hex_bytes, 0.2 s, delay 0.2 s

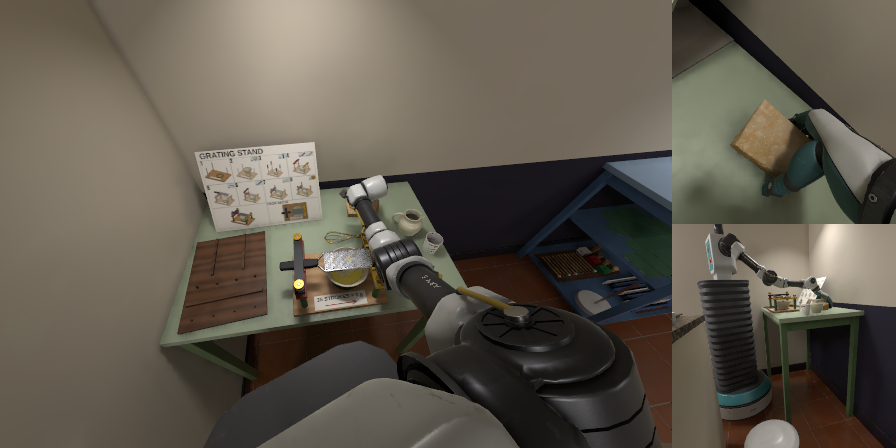R 118 670 672, 7 100 0, -8 1 100, 90, tips 15 -6 124, 21 100 125, 4 100 125, -13 100 122, -28 98 105. Base. Head -26 49. Camera 1548, 0 75 66, 100 0 0

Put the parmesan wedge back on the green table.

7F17FD5FD8008008000E8800800800800800800800800800800800800800800800800800800800800
